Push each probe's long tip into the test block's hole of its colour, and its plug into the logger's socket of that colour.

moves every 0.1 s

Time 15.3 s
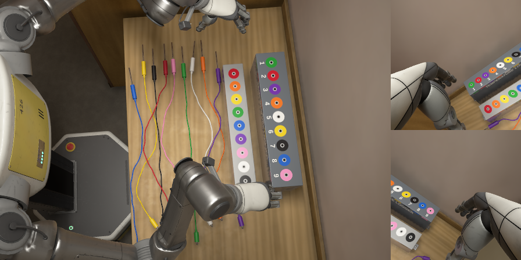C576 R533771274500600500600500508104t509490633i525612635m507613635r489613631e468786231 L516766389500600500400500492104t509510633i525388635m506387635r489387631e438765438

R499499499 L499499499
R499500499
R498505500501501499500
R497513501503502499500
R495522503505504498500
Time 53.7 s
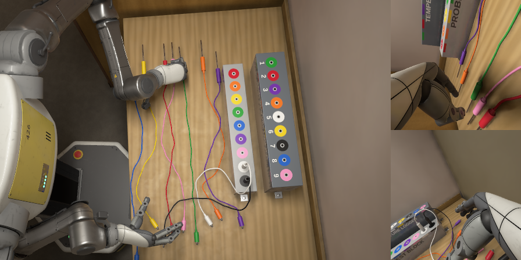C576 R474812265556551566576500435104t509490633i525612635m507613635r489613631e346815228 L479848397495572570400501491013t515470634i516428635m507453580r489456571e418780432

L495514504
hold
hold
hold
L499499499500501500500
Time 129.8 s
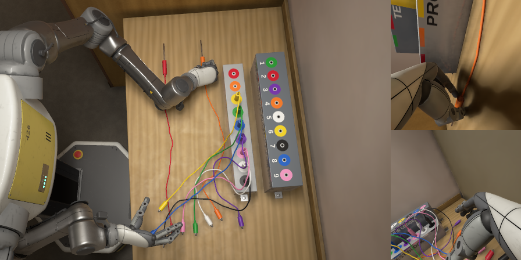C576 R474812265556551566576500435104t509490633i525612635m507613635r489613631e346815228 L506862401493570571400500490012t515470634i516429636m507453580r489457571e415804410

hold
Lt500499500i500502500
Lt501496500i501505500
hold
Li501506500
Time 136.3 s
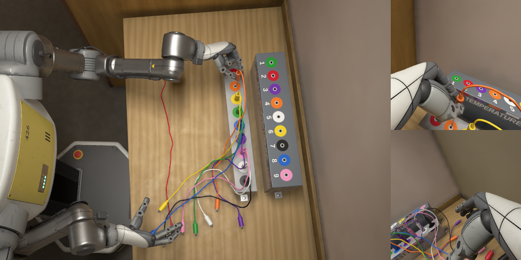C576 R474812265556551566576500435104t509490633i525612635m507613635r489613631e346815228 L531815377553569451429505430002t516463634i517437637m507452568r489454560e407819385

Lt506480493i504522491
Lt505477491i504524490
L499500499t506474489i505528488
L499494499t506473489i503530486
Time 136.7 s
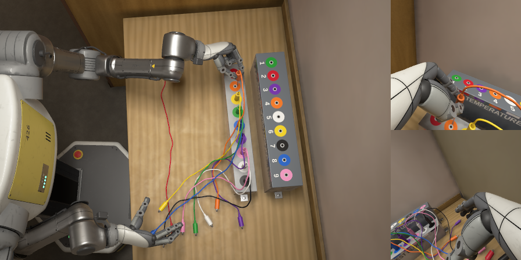C576 R474813265556551566576500435104t509490633i525612635m507613635r489613631e346815228 L532815377552570451429504430001t517461633i520437637m507452568r489454560e407819385

L499491499t506474489i502531485
Lt506481493i503523491
L498496499501500501500t505488496i501515495
L499498499502500502500t505488496i500516494
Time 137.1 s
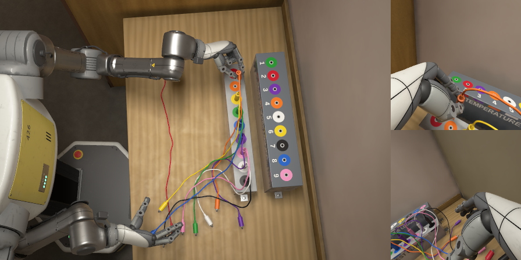C576 R474812265556551566576500435104t509490633i525612635m507613635r489613631e346815228 L531813376552571452429504430002t517462634i520437637m507452568r489454560e408819385

L499500499502500503500t506488497i497517494
L500504499t506487496i501515495
L499505499t506486496i502514495
L499505499t506486495
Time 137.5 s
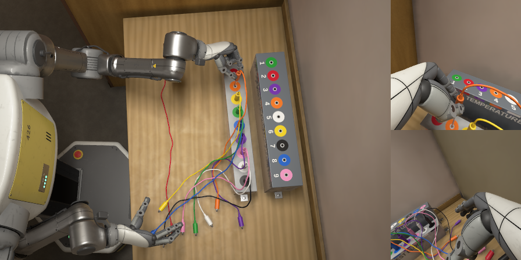C576 R474812265556551566576500435104t509490633i525612635m507613635r489613631e346815228 L532815376550572453429503430002t516463634i517437636m507452568r489454560e409819386

L499504500t506486496
Lt507484495i503517494
Lt507482494i504520493
Lt507479492i504523491
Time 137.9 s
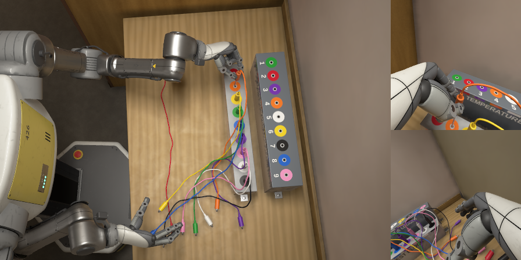C576 R474812265556551566576500435104t509490633i525612635m507613635r489613631e346815228 L531815377550572453429503430002t517462634i518437637m507452568r489454560e408819385

L499503499t507477491i504526489
Lt507485495i502518493
Lt506488496i502514495
L498499499t507485495i503516494
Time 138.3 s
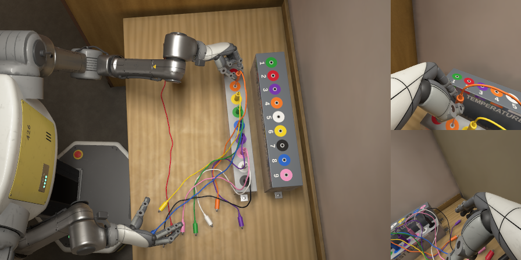C576 R474812265556551566576500435104t509490633i525612635m507613635r489613631e346815228 L532816376550572453429503430002t516463634i517437636m507452568r489454560e408819385

L499504500t507481494i503520493
L499510500t507481493
L499513500t507481493i504520492
L499512499t507481493i504521492
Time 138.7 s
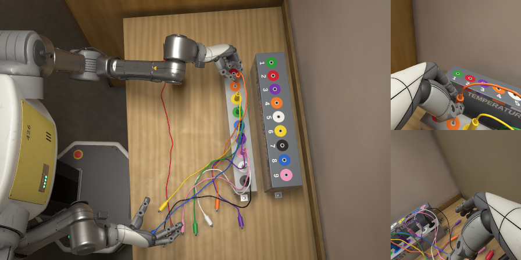C576 R474812265556551566576500435104t509490633i525612635m507613635r489613631e346815228 L532820377550572452429503430002t517462634i518437636m507452568r489454560e407819384

L499512499t507481493
L499512499t507481493
L499513499t507481493
L499515499t507478491i503526489e495502499
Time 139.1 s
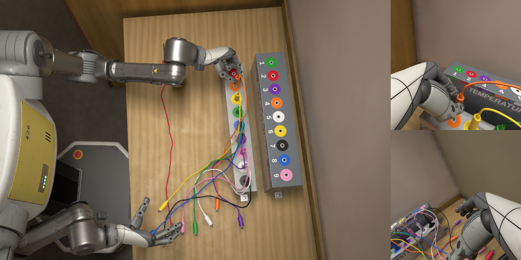C576 R474812265556551566576500435104t509490633i525612635m507613635r489613631e346815228 L532824376550572452429504430001t517461633i519437637m507452568r489454560e405820383

L499516500t508474489i504530486
L499519500t508471487i505533484
L500518499t509467484i507537481
L500517499t509463481i508539478
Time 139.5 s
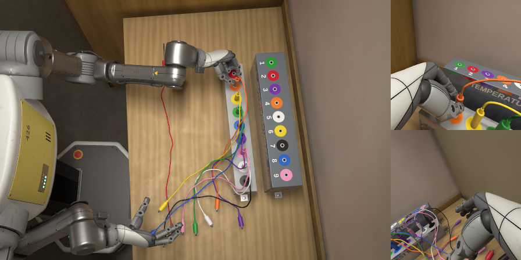C576 R474812265556551566576500435104t509490633i525612635m507613635r489613631e346816228 L532830376551572452429504430001t517461633i517437636m507452568r489454560e403821382

L500517499t509462480i509541477
L500517499t509462480
L501513499t509462480
hold
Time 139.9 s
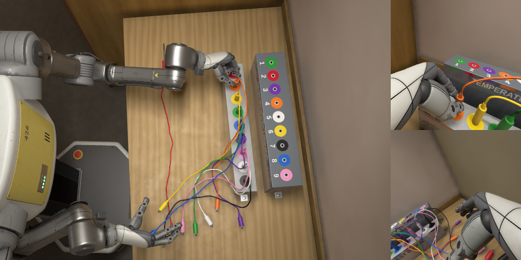C576 R474812264556550566576500435104t509490633i525612635m507613635r489613631e346816228 L532833376551572452429504430000t517461633i517437636m507452568r489454560e403821381

Lt505463481i509542475
Lt505463481
Lt503471487i506534483
L500504499t501490497i502512497
L499500499t500500499i500499500
Lt500501500
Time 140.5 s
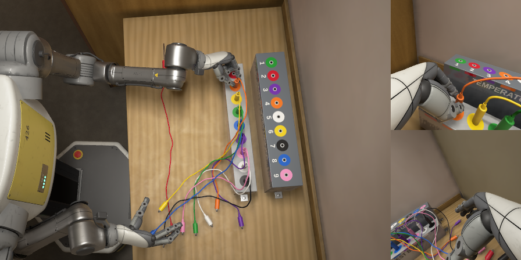C576 R474812265556551566576500435104t509490633i525612635m507613635r489613631e346816228 L531833377550572453429504430002t517462633i518436637m507452568r489454560e403821381

L500500499i499500499
Lt500501500i499500500
L498497500t500502500i499497500
L496492502t499506500i499493499m500501503r500501503
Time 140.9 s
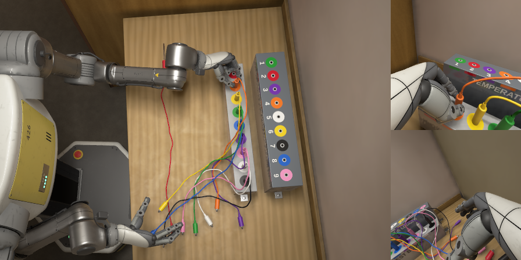C576 R474812265556551566576500435104t509490633i525612635m507613635r489613631e346816228 L532833376550572452429503430006t516464633i517434637m507452568r489454560e403821381

L492487505t499507500i499492498m500500505r500501506
L485482509502501501500t499504500i499496499m500503506r500501506
L479482511506502503500t500501501i500499500m499501507r500501506
L475486511511504505500m499499504r500501505
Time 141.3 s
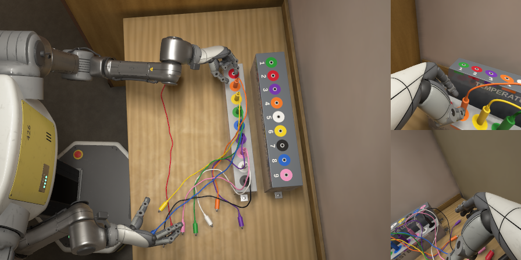C576 R474812265556551566576500436104t509490633i525612635m507613635r489613631e346816228 L526827380548575455428504431013t515470634i516427635m507454574r489455567e400820386

L475491509515506507500i500502500m500499505r500501504e489489528
L475495507517507508500m500500502e490488528
L475498506517507508500m500500502e490489525
L474501505517507508500m500500502e490491522
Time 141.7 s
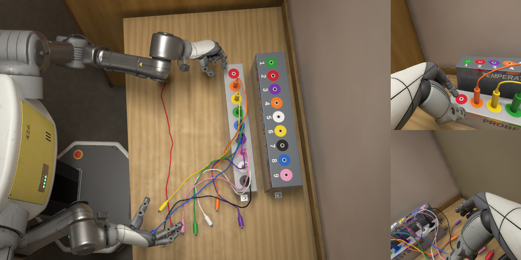C576 R474812265556551566576500435104t509490633i525612635m507613635r489613631e346815228 L516826384537588469422511439013t515470635i516429635m507453578r489456571e395816396

L474502505517507508500r500500501e490490520
L475503505517507508500e490490518
L475504504517507508500e491490517
L475506504517506508500e490491516
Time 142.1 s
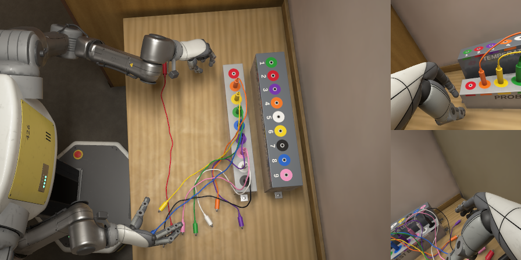C576 R474812265556551566576500435104t509490633i525612635m507613635r489613631e346815228 L505828387524596489415516450013t515470635i516429635m507453580r489456571e391812403

L475506504517506508500
L475507504517507508500
L475508503517507508500
L475509503517506508500
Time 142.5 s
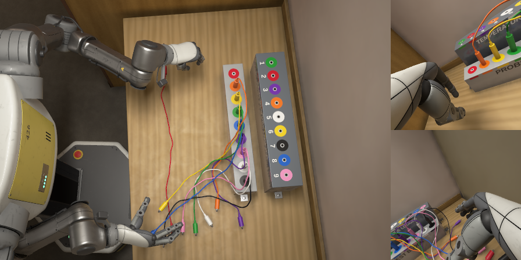C576 R474812265556551566576500435104t509490633i525612635m507613635r489613631e346815228 L495831390514598511409517462013t515470635i516429635m507453580r489456572e386809409

L475510503517506508500
L475511503517506508500
L476512503517507508500
L477513503517507508500e494493509
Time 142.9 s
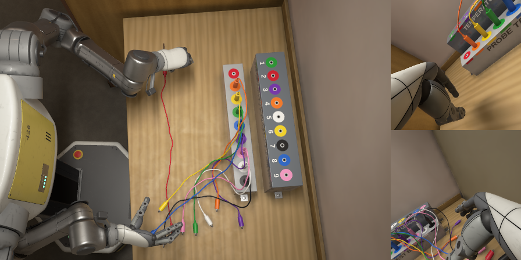C576 R474812265556551566576500435104t509490633i525612635m507613635r489613631e346815228 L484835392505594534404515475013t515470635i516429635m507453580r489456572e382806412

L477515503517506508500e495493508
L478516502517506508500
L479518502517506508500
L480520501517506508500
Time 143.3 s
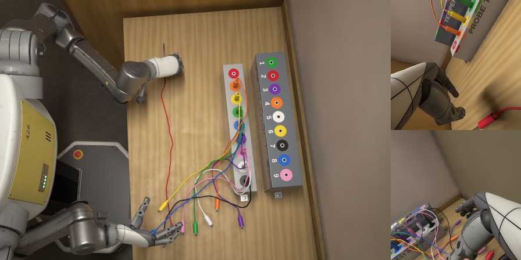C576 R474812265556551566576500435104t509490633i525612635m507613635r489613631e346816228 L476841394500585553402510485013t515470635i516429635m507453580r489456572e380804414

L482522501516506508500
L487524501513505507500
L492523501509503505500
L496515499505502503500
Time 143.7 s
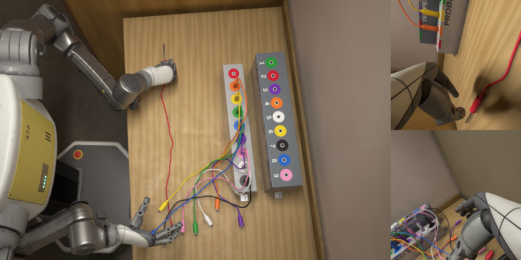C576 R474812265556551566576500435104t509490633i525612635m507613635r489613631e346816228 L470851396497571571400501494013t515470635i516429635m507453580r489456572e379805413

hold
L499500499500500500500
hold
L499500500
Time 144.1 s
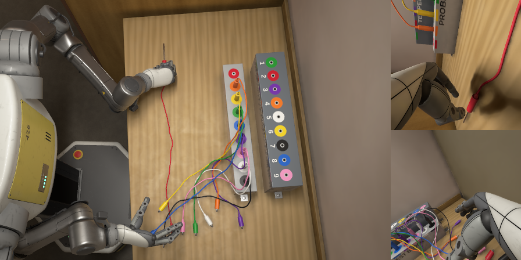C576 R474812265556551566576500435104t509490633i525612635m507613635r489613631e346816228 L470852396497569572400500495013t515470635i516429635m507453580r489456572e379805413

L500508501e502499501
L501517502e502501500
L501520501e501502498
L500518500
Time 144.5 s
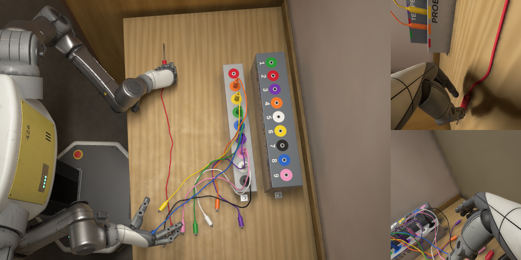C576 R474812265556551566576500435104t509490633i525612635m507613635r489613631e346816228 L470859397496569572400500495013t515470635i516429635m507453580r489456572e380805412

L499512499
L499508499
hold
hold
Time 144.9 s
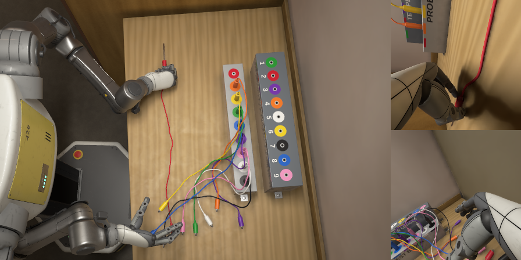C576 R474812265556551566576500435104t509490633i525612635m507613635r489613631e346815228 L470862397496569572400500495013t515470635i516429635m507453580r489456572e380806411

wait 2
Lt500497500i500502500
Lt501494500i501505500
hold
Lt501493500i501505500
Lt501494500i500506500
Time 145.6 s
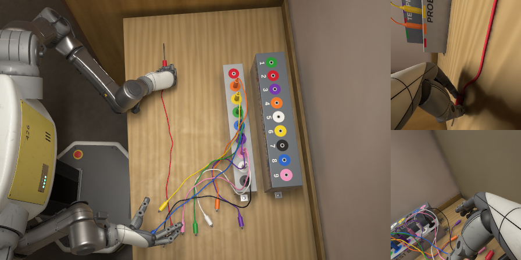C576 R474812265556551566576500435104t509490633i525612635m507613635r489613631e346815228 L470862397497569572400500495007t516466635i517433636m507453580r489456572e380806411

Lt501493500
L500501500t501492499i500506500
L500501500t501491497i501507498r500500499
Lt502480492i503517493m500500497r500500497
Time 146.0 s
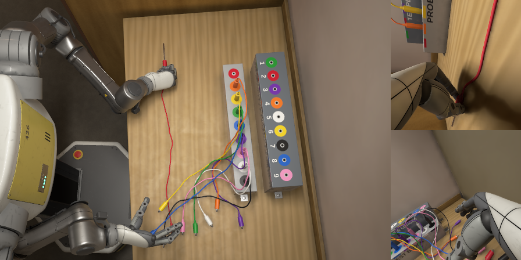C576 R474812265556551566576500435104t509490633i525612635m507613635r489613631e346815228 L470862397496569572400500495003t516464636i517436637m507453580r489456572e380806411

Lt503471487i505526487
Lt503469487i505527487m500500496r500500497
L499497500t503470487m500500497r500500497
L499493499t503470488m500500497r500500497
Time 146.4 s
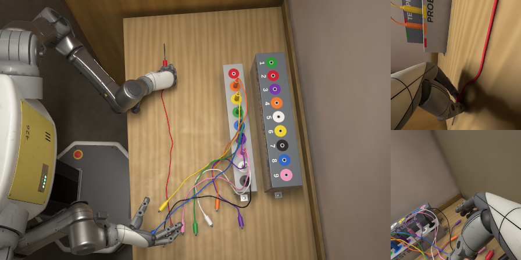C576 R474812265556551566576500435104t509490633i525612635m507613635r489613631e346815228 L470862397496569572400500495001t516462634i518437635m507453576r489456567e380806411

L500487499t503474490i504524490m500500497r500500497
L501481499499500500500t502482494i502516494m500500497r500499497
L504474500497499499500t501486496i502513496m500500497r500499497
L508468499494497497500t501486496m500500497r500499497e505496507
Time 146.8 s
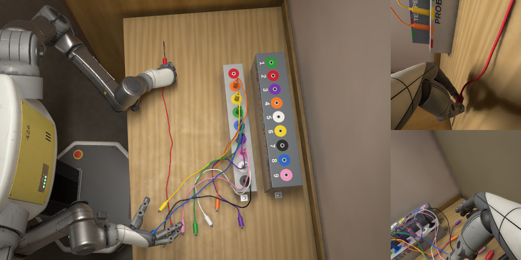C576 R474812265556551566576500435104t509490633i525612635m507613635r489613631e346816228 L470856397497570571400500495001t516462635i517437636m507453573r489455564e379805413

L513466499490495495500t501485495m500500497r500499497
L517468499486494493500t501485495m500500497
L519470499483494492500t501485495m500499498r500499498
L519471499482494492500t501486495m500499498r500499499
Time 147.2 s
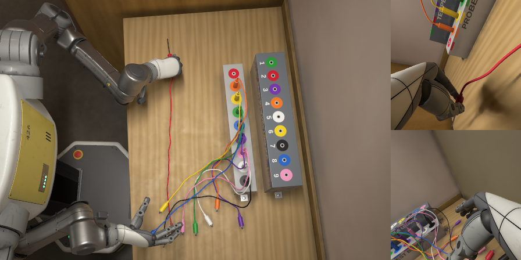C576 R474812265556551566576500435104t509490633i525612635m507613635r489613631e346816228 L477843396498583556401507486002t516462635i517436636m507453569r489454560e381804414

L520472499483493492500t501486496
L520473499483493492500t501486496m500499499e509501499
L521474499483493492500t501485496e510501500
L522474499483494491500t501485495
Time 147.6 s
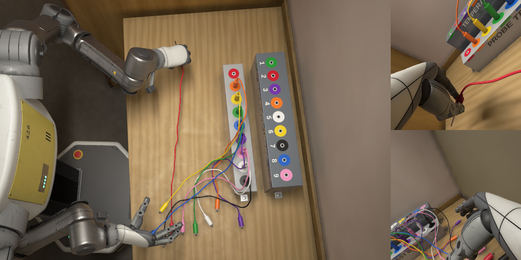C576 R474812265556551566576500435104t509490633i525612635m507613635r489613631e346816228 L486832395504594533404513474003t516462635i517437636m507451568r489453560e385804414

L522475498483494491500t501485495
L521476498483493492500t501485495
L522476498483493492500t501486495
L523476499483493492500t501486495
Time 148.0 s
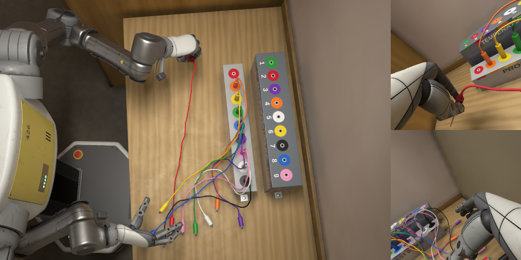C576 R474812265556551566576500435104t509490633i525612635m507613635r489613631e346816228 L496823393513599510409516462003t516462635i517437636m507451568r489453560e390807412

L523478499483494492500t501486495
L523478499483494491500t501485496
L522479498483493491500t501485496
L523479498483493492500t501485496
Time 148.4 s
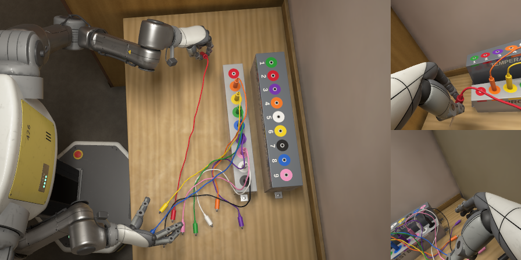C576 R474812265556551566576500435104t509490633i525612635m507613635r489613631e346816228 L505815393523597490414515451003t516463635i517437636m507451568r489453560e396809408

L523479497483493492500t501485495e518505490
L524480498483493492500t501485495
L524482498483493491500t501485495
L525484497483494491500t501485495
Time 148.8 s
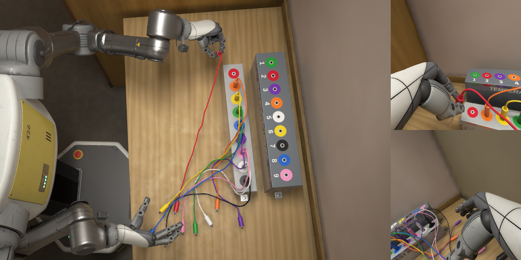C576 R474812265556551566576500435104t509490633i525612635m507613635r489613631e346816228 L516807391535589470421510440003t516462635i517437636m507451568r489453560e404812403

L527487496482494492500t501486495
L527491497483493492500t501485495
L522502497487494493500t501485496
L515511497491496495500t501482494i503517493
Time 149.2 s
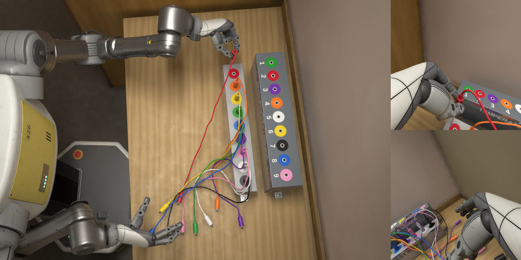C576 R474812265556551566576500435104t509490633i525612635m507613635r489613631e346816228 L528803390548574453427503431003t516463635i517437636m507451568r489453560e410815395

L506510498t502480493i504519492
Lt501482493i503517493
Lt501485495i502513495
L499499499t501485495
